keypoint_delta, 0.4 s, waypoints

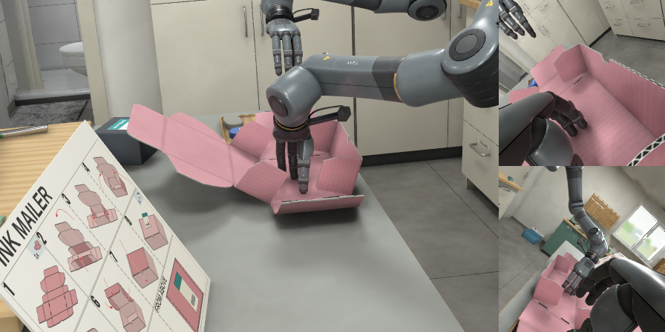R 69 382 1620, 0 92 -39, 3 -39 -92, 45, tips 17 16 124, 26 78 124, 6 78 124, -15 77 121. L 63 520 1317, 0 100 -1, 3 -1 -100, 55, tips 17 -11 124, 27 -83 125, 6 -83 124, -16 -84 121. Base. Camera 1321, -2 35 94, 100 7 0

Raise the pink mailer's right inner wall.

R499514513501499488501488484t500500500i500500500m500500500r500500500 L502518500500500495499500504t500500500i500500500m500499500r500500500 B500500500
